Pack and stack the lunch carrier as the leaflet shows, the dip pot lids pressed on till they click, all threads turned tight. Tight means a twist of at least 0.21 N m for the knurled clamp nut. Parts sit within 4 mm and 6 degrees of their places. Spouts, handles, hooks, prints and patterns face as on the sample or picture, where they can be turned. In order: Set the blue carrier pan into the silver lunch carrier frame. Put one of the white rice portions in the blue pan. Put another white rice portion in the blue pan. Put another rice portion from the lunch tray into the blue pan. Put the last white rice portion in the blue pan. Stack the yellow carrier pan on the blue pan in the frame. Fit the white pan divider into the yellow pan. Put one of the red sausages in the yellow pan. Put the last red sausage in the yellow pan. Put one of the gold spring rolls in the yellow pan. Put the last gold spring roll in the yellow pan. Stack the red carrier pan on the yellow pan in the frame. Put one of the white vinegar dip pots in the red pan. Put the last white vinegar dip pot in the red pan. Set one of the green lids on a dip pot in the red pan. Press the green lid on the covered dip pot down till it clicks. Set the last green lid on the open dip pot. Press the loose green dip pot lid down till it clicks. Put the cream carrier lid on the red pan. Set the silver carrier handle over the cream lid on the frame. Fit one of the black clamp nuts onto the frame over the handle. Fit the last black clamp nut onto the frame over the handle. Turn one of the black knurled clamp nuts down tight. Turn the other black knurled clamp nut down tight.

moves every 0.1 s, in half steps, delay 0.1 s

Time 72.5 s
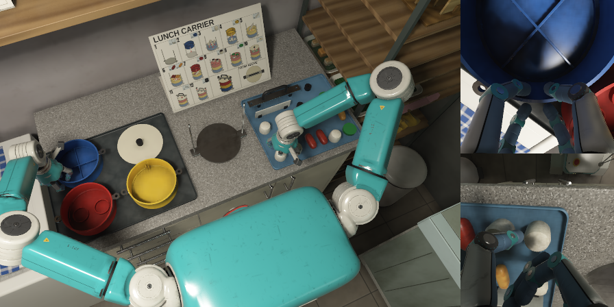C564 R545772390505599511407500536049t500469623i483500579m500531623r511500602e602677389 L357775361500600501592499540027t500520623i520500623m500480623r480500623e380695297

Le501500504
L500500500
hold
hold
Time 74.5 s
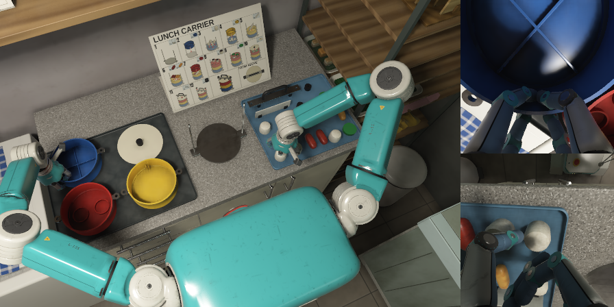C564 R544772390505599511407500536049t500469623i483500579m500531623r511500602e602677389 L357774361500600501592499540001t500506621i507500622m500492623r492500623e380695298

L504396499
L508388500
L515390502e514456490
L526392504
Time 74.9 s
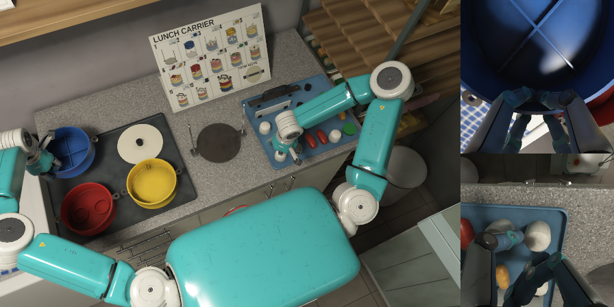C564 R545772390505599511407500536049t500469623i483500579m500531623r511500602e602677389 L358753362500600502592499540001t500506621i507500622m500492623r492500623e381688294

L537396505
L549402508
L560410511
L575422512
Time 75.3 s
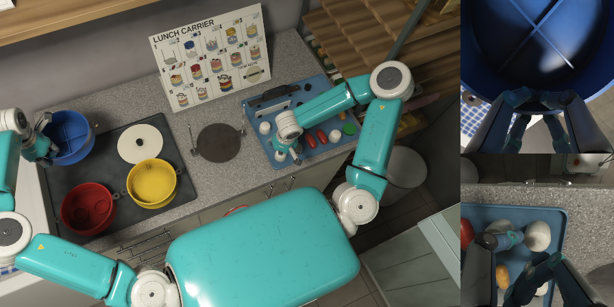C564 R545772390505599511407500536049t500469623i483500579m500531623r511500602e602677389 L367731364500600502592499540001t500506621i507500622m500492623r492500623e385679293

L586434515e523464507
L593448515500498500500e526464511
L597460516e525470513
L602472519t500472475i461499454m500541452r541499451e524476518
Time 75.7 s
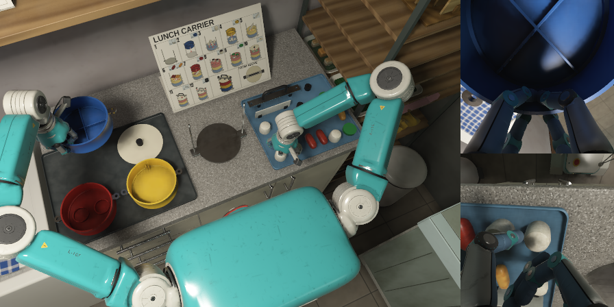C564 R545772390505599511407500536049t500469623i483500579m500531623r511500602e602677389 L385719367500600502591499541001t500506621i507500622m500492623r492500623e390671294

L604482518499500498500e526478523
L604490518e527478527
L607494519e530480528
L607496519e535482531
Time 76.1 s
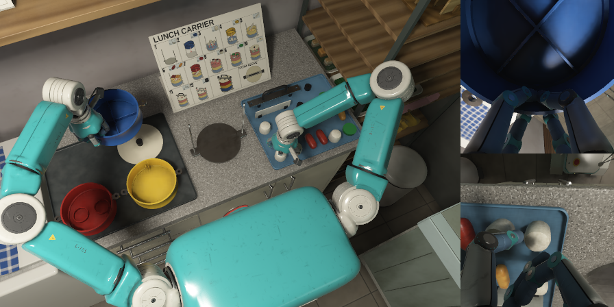C564 R545772390505599511407500536049t500469623i483500579m500531623r511500602e602677389 L408716372500600501591499541001t500506621i507500622m500492623r492500623e396666299

L604496518502498499500e538482534
L604494518e543482537
L605496520e548484540
L605498520e551486543
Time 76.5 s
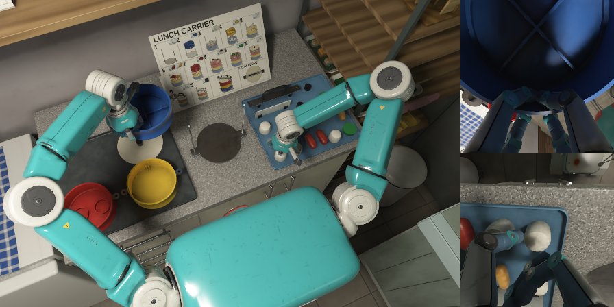C564 R545772390505599511407500536049t500469623i483500579m500531623r511500602e602677389 L431716377500600501591499541001t500506621i507500622m500492623r492500623e405662307

L605496520t500473476i461499454m499541451r541499451e555488542
L604496518e561490542
L604496518e565492541
L604496518i461499453m499541451r541499450
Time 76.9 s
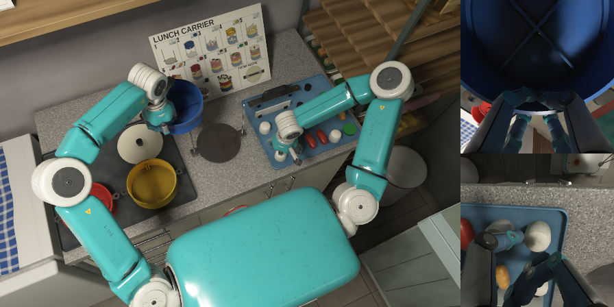C564 R545772390505599511407500536049t500469623i483500579m500531623r511500602e602677389 L454716381500600501591499541001t500507621i507500622m500492623r492500623e417659317

L605498520502498499500i461499453m499541451r541499450
L602506519i461499453m499541451r541499450
L591522516i461499453m499541451r541499450
L555554508i461499453m499541451r541499450
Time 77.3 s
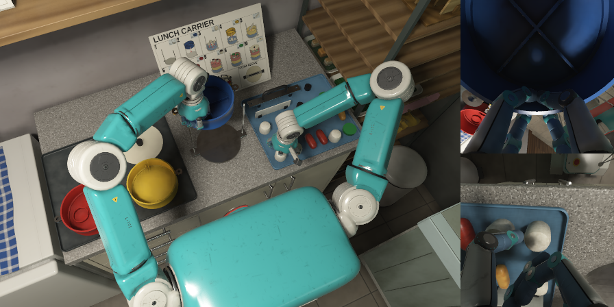C564 R545772390505599511407500536049t500469623i483500579m500531623r511500602e602677389 L477718386500600501591499542001t500507621i507500622m500492623r492500623e433659326

L518582503i461499453m499541451r541499450e508520520
L497574499i461499454m499541451r541499450
L499548496t499473477i461499454m499541451r541499450
L501522497i461498454m499541451r541499450
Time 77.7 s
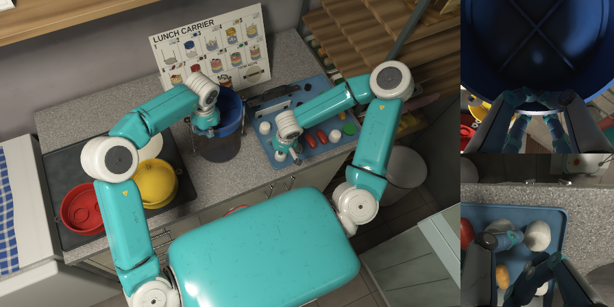C564 R544772390505599511407500536049t500469623i483500579m500531623r511500602e602677389 L481733387501600501591499542001t500507621i507500622m500492623r492500623e437664331

L499508498i461498454m499541451r541499450
Li461498454m499541451r541499450
Li461498454m499541451r541499450
Li461498454m499541451r541499450
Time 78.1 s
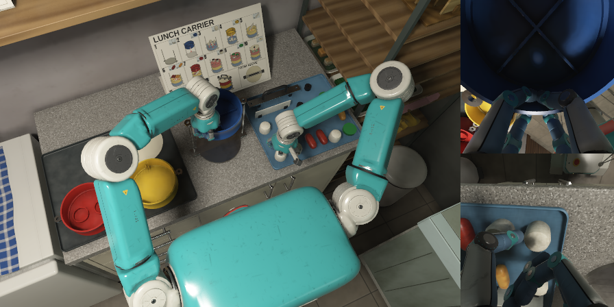C564 R545772390505599511407500536049t500469623i483500579m500531623r511500602e602677389 L481736387501600501591499542001t500507621i507500622m500492623r492500623e437665332

Li461498453m499541450r541499449
L501498497i461498453m499541450r541499449
L501506497503502501500i461498453m499541450r541499449
L503514497t499474477i461498453m499541450r541499449
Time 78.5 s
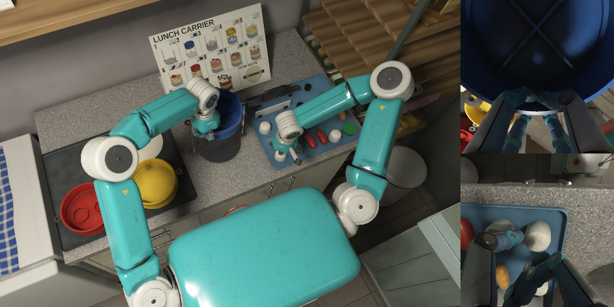C564 R545772390505599511407500536049t500469623i483500579m500531623r511500602e602677389 L481736387501600502591499542001t500507621i507500622m500492623r492500623e437665332

L503516497i461498454m499541451r541498449
L499514498t499474478i461498454m499541451r541498449
L499510498t499474478i461498454m499541450r541498449
L501508497t499474478i461498454m499541450r541498449
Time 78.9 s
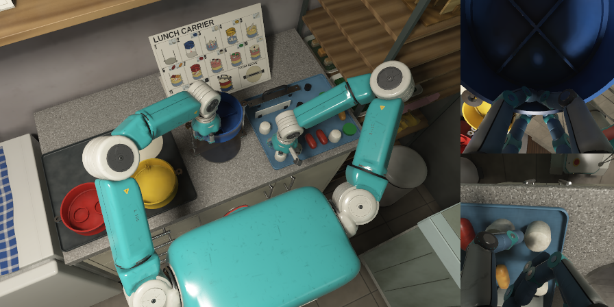C564 R545772390505599511407500536049t500469623i483500579m500531623r511500602e602677389 L482740387500600502591499541001t500507621i507500622m500492623r492500623e437666333

L501504497t499474478i461498454m499541450r541498449
Lt499474478i461498454m499541450r541498449
Lt499474478i461498454m499541450r541498449
Lt499474478i461498454m499541450r541498448
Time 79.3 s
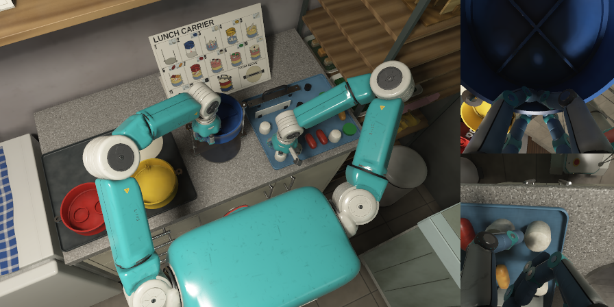C564 R545772390505599511407500536049t500469623i483500579m500531623r511500602e602677389 L482741387500600502591499541001t500507621i507500622m500492623r492500623e437667333

R499500498 L502498499t499474478i461498454m499541450r541498448
R502516499500498500500 L500514500i461498454m499541450r541498449
R505534503 L499532498t499474478i461498454m499541450r541498448
R503536503 L499550498t499474479i461498454m499541450r541498448
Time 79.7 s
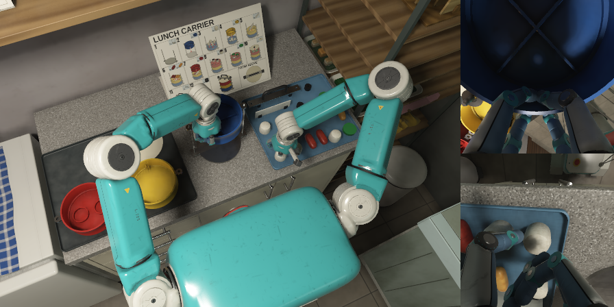C564 R545775390504599511406500535049t500469623i483500579m500531623r511500602e601678390 L482744387500600502591499541001t500507621i507500622m500492623r492500623e437667334

R501528502 L499560498t499474479i461498454m499541450r541498449
R499514498 L499564496t499474479i461498454m499541449r541498449
R501504497 L499564496501500502500t499475479i461498454m499541449r541498449
R501498497 L499564498t499474479i461498454m499541450r541498449e512528519
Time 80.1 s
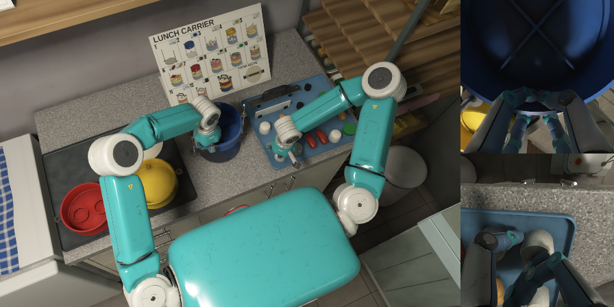C564 R545781391504599511406500535049t500469623i483500579m500531623r511500602e599682393 L482758387500600502591499541001t500507621i507500622m500492623r492500623e437673337

L499562498t499474479i461498454m499541450r541498449e514528519
L499556498t499475479i461498454m499541450r541498449
L499548496t499475479i461498454m499541449r541498449
L499532498t499475479i461498454m499541450r541498449
